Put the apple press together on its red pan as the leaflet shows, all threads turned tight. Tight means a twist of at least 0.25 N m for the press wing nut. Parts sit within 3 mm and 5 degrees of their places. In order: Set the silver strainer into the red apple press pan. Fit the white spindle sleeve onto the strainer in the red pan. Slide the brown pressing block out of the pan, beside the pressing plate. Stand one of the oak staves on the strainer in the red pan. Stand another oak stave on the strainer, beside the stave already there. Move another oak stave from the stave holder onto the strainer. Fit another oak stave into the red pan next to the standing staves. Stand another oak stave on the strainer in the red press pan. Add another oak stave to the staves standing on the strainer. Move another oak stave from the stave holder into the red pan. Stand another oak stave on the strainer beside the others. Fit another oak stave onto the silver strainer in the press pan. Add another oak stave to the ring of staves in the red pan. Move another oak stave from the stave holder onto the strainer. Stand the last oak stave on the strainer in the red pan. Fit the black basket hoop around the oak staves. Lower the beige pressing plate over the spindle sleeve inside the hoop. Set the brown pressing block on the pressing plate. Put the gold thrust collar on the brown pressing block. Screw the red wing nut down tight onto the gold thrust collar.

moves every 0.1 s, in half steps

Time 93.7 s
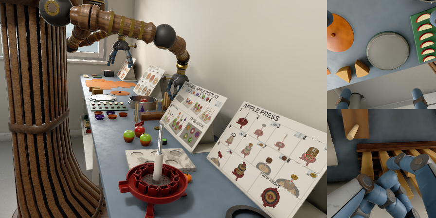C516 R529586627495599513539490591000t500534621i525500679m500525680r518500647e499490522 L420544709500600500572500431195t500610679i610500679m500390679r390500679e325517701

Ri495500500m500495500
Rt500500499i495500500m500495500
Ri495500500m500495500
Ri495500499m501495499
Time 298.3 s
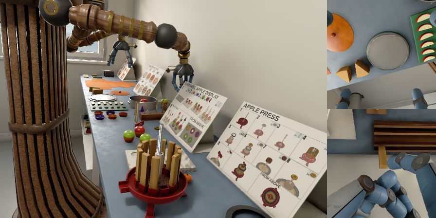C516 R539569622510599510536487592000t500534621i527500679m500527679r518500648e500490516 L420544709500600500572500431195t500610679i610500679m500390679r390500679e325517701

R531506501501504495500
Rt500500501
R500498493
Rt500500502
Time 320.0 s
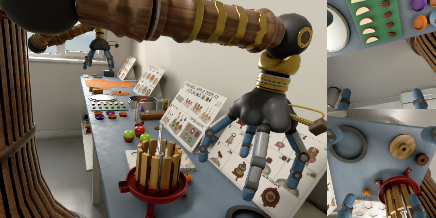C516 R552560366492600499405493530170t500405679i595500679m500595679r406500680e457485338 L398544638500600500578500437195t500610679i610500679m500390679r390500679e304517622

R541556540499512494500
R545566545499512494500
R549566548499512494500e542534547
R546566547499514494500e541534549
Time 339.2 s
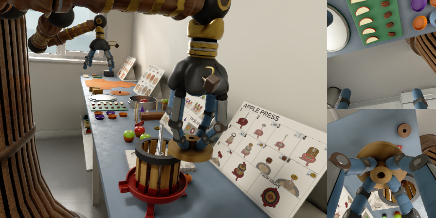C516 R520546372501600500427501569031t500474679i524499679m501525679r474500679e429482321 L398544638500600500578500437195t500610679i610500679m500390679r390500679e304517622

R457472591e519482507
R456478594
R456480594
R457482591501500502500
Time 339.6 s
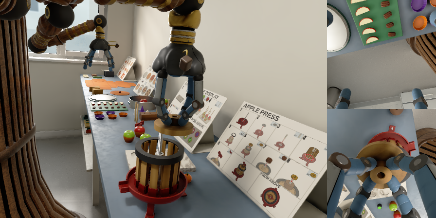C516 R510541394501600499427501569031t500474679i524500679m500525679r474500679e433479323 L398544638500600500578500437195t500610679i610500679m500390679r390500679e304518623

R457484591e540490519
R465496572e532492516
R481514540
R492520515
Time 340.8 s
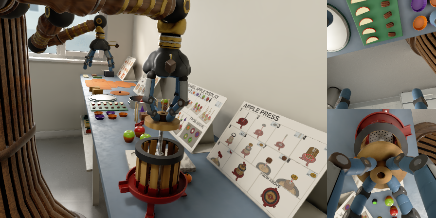C516 R504545407500600500427500569031t500474679i524500679m500525679r474500679e439481326 L398544638500600500578500437195t500610679i610500679m500390679r390500679e304517622

R497512499
hold
hold
hold
R497512499
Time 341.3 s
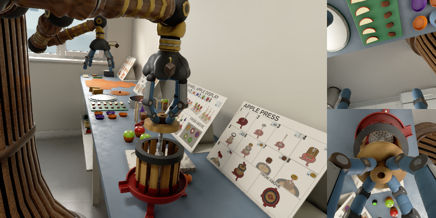C516 R504546407500600500427500569031t500474679i524500679m500525679r474500679e439482326 L398544638500600500578500437195t500610679i610500679m500390679r390500679e304517622

R497526499
R499542498
R499552498
R497558499e499526503
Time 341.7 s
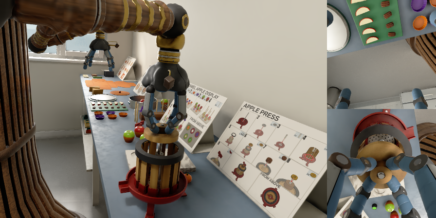C516 R504555407499600500427500569031t500474679i524500679m500525679r474500679e439487326 L398544638500600500578500437195t500610679i610500679m500390679r390500679e304517622

R497556499
R497546499
R497536499
R496524500
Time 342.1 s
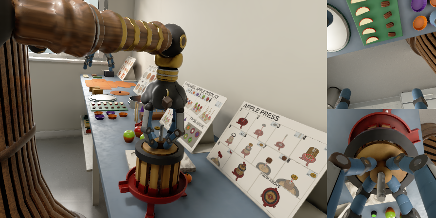C516 R504566407500600500427500569031t500474679i524500679m500525679r474500679e438493327 L398544638500600500578500437195t500610679i610500679m500390679r390500679e304517622

R497514499
hold
hold
Rt500507497i488501495m499489495r511501495
Rt500501500i499500500m500499500r501500500
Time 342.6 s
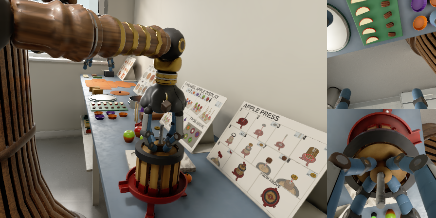C516 R504568407500600500427500569033t500474679i525500680m501526680r473500679e438494327 L398544638500600500578500437195t500610679i610500679m500390679r390500679e304518622

R497500499t500499500i501500500m500501500r499500500
R497498499t500498500i501500500m500501500r499500500
Rt500498499i502500499m500502499r498500499
Rt500497499i502500499m500502499r498500499
R497496499t500492500i511500499m500509499r491500499
R498488501t500487501i515500500m500513500r487500500
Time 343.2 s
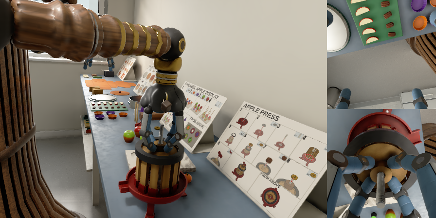C516 R504568407500600500427500569038t500471678i528500679m501529679r471500679e438493327 L398544638500600500578500437195t500610679i610500679m500390679r390500679e304518622

R498458501t500485500i517500500m500516500r485500500
R497426499t500490500
R497406499e507444497
R498404496e505444496
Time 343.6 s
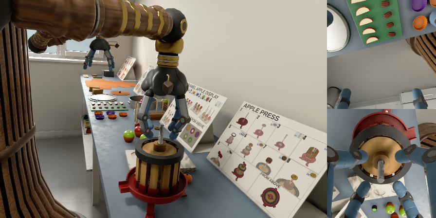C516 R504553407500600500427500569070t500455679i545500679m501545679r455500678e438486326 L398544638500600500578500437195t500610679i610500679m500390679r390500679e304518622

R498424481t500499500e492458493
R493454461501502502500e473472484
R490504441501506502500
R487548426500508500500
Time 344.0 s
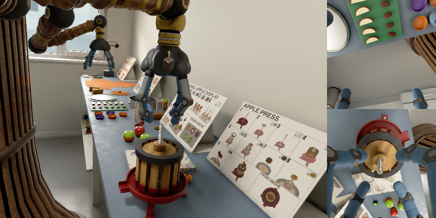C516 R503543402500600500428500569072t500454679i546500679m501546679r455500679e433480323 L398545639500600500578500437195t500610679i610500679m500390679r390500679e305518623

R487568422500506500500
R488570424500506500500
R487568426500506500500e440532484
R488568428499506498500e444528489
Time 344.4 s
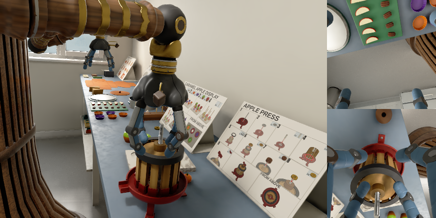C516 R500559383499600501432499573072t500454679i546500679m501546679r455500679e419489319 L398544638500600500578500437195t500610679i610500679m500390679r390500679e304518623

R488570428497506499500e447528490
R487572431499508498500
R489576439499506498500
R490580450498504501500
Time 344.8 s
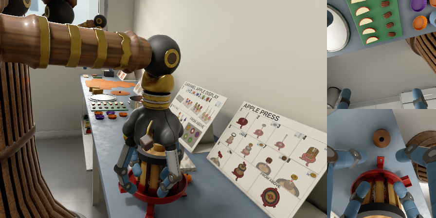C516 R498576368500600501435499576072t500454679i546500679m501546679r455500679e408497317 L398544638500600500578500437195t500610679i610500679m500390679r390500679e304517622

R494570469
R497552488499502498500
R497526499
hold
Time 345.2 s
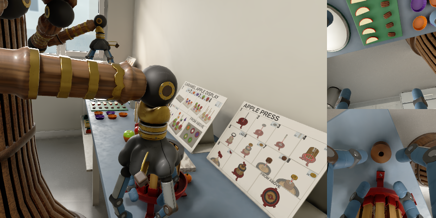C516 R498588364499600501437499577072t500454679i546500679m501546679r455500679e405503318 L398544638500600500578500437195t500610679i610500679m500390679r390500679e305517623

R497498499
hold
R498502501
R498516501
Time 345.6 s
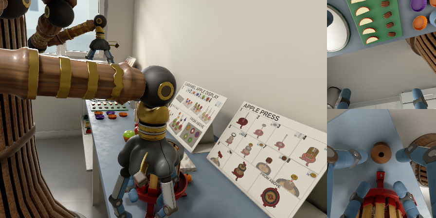C516 R498588364500600500437500577072t500454679i546500679m501546679r455500679e405503318 L398544638500600500578500437195t500610679i610500679m500390679r390500679e305517623

R498536501
R500558500e503524507
R498574501
R498572501
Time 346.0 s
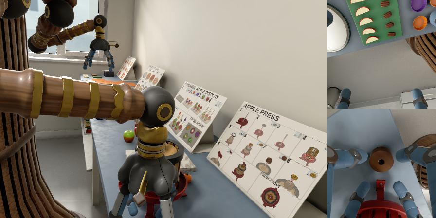C516 R498600364499600500437499577072t500454679i546500679m501546679r455500679e406509320 L398544638500600500578500437195t500610679i610500679m500390679r390500679e305517623

R498560501
R497540499
R497524499
R497510499
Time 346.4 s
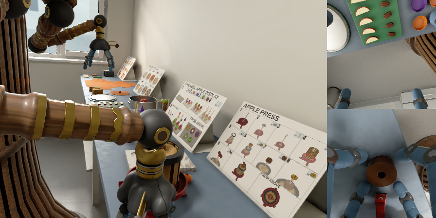C516 R498611364499600500437499577072t500454679i546500679m501546679r455500679e406514322 L398544638500600500578500437195t500610679i610500679m500390679r390500679e304517622

hold
R498498501
hold
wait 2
Rt500505500i495500500m499496500r504500500
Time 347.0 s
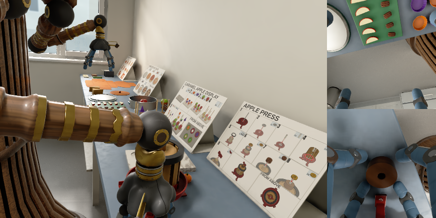C516 R498611364500600500437500577072t500454679i546500679m501546679r455500679e406515322 L398544638500600500578500437195t500610679i610500679m500390679r390500679e305517623

hold
Rt500505500i495500500m500496500r504500500
Rt500505500i495500500m500496500r504500500
Rt500505500i495500500m500496500r504500500
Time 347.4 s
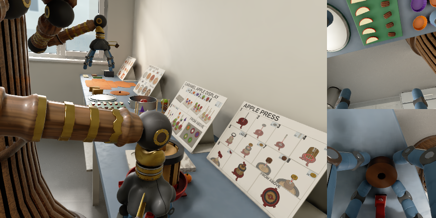C516 R498611364500600500437500577060t500461679i540500679m500541679r460500679e406515322 L398544638500600500578500437195t500610679i610500679m500390679r390500679e305517623

Rt500505500i495500500m500496500r504500500
Rt500505500i495500500m500496500r504500500
Rt500505500i495500500m500496500r504500500
Rt500505500i495500500m500496500r504500500
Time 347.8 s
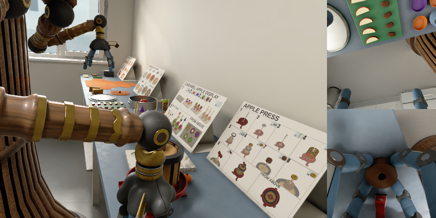C516 R498611364500600500437500577051t500467679i535500679m500537679r464500679e406515322 L398544638500600500578500437195t500610679i610500679m500390679r390500679e305517623

Rt500499500i499500500m500501500r504500500
Rt500503499i495500498m500496499r504500499
Rt500508496i488500494m500489495r510500495
Rt500513494i482500491m500482492r516500492
Ri482500491m500482492r517500492
R497492499i482500492
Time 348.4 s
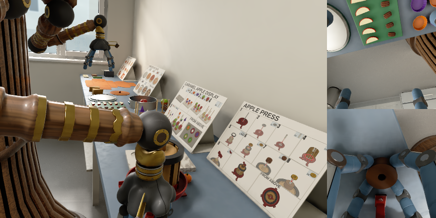C516 R498611364500600500437500577048t500468678i533500678m500536678r466500678e406515322 L398544638500600500578500437195t500610679i610500679m500390679r390500679e305517623

R497482499
R497456499
R498424501
R498402501
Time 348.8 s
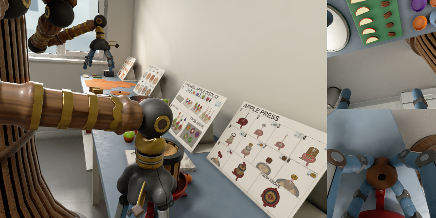C516 R498602364500600500437500577048t500468678i533500678m500536678r466500678e405510320 L398544638500600500578500437195t500610679i610500679m500390679r390500679e304517622

R498398501
R498398501e504442485
R498396501
R499396507
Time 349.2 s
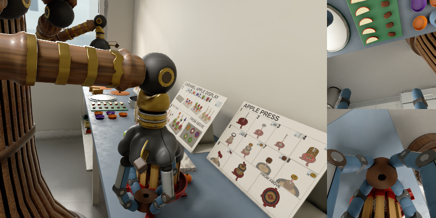C516 R498582364500600500437500577048t500468678i533500678m500536678r466500678e405498317 L398544638500600500578500437195t500610679i610500679m500390679r390500679e305518623

R502400519
R504408538
R506420559e546456505
R509434575e557462508
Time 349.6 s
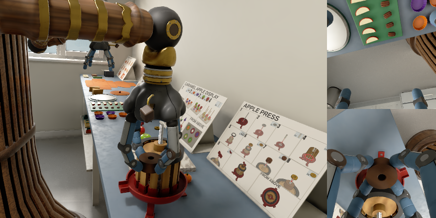C516 R499559371500600500437500577048t500468678i533500678m500536678r466500678e410488316 L398544638500600500578500437195t500610679i610500679m500390679r390500679e305517623

R512446587i483501493e569474516
R512454592e570480518
R511458594e575482524
R509460593e577478528
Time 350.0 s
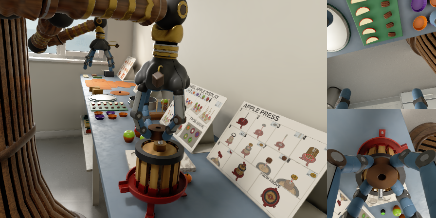C516 R502549391500600500437500577048t500468678i533500678m500536678r466500678e426483320 L398544638500600500578500437195t500610679i610500679m500390679r390500679e305517623

R510460591
R507476572
R504502542
R499516516
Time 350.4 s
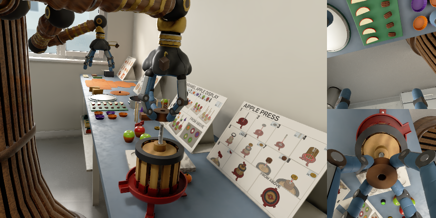C516 R504544407500600499437500577048t500468678i533500678m500536678r466500678e439480326 L398544639500600500578500437195t500610679i610500679m500390679r390500679e304518623

R498510501
hold
hold
hold
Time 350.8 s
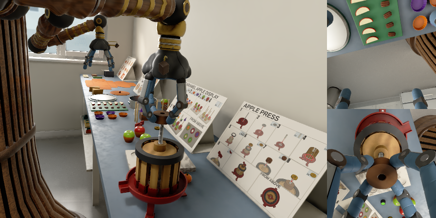C516 R504546407500600500437500577048t500468678i533500678m500536678r466500678e439481326 L398544638500600500578500437195t500610679i610500679m500390679r390500679e304518623

hold
R499506498
R498514496
R498518496
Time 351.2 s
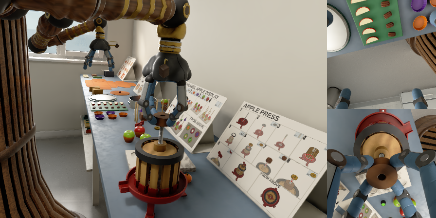C516 R504548407500600500437500577048t500468678i533500678m500536678r466500678e439482326 L398544638500600500578500437195t500610679i610500679m500390679r390500679e304518623

R497516499
R497508499
hold
hold
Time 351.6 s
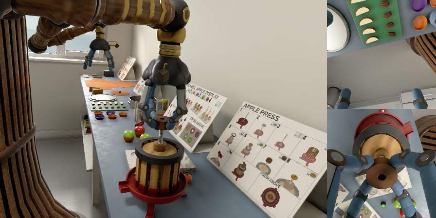C516 R504550407500600500437500577048t500468678i533500678m500536678r466500678e439484326 L398544638500600500578500437195t500610679i610500679m500390679r390500679e304518623

R497510499
R497524499
R497538499
R499546498e499520503
